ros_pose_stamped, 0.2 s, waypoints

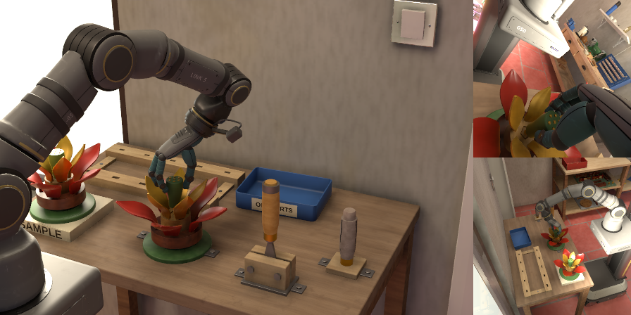R 462 -62 934, 0 4 -100, -67 74 3, 27, tips 13 19 104, 18 58 105, 3 59 105. Base. Camera -608 -730 1592, 81 40 -43, 44 -90 -1
pose: {position: {x: 0.4621, y: -0.0617, z: 0.9343}, orientation: {x: -0.357, y: 0.934, z: 0.020, w: 0.005}}
gripper: {position: 0.0271}
thumb: {thumb_x: 0.0130, thumb_y: 0.0191, thumb_z: 0.1045}
index: {index_x: 0.0180, index_y: 0.0582, index_z: 0.1053}
middle: {middle_x: 0.0033, middle_y: 0.0594, middle_z: 0.1047}
base: {forward: 0.0000, left: 0.0000, turn_left: 0.000}

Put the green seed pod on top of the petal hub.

pose: {position: {x: 0.4609, y: -0.0630, z: 0.9299}, orientation: {x: -0.353, y: 0.935, z: 0.020, w: 0.018}}
gripper: {position: 0.0116}
thumb: {thumb_x: 0.0137, thumb_y: 0.0256, thumb_z: 0.1031}
index: {index_x: 0.0177, index_y: 0.0536, index_z: 0.1043}
middle: {middle_x: 0.0037, middle_y: 0.0566, middle_z: 0.1041}
base: {forward: 0.0000, left: 0.0001, turn_left: 0.000}
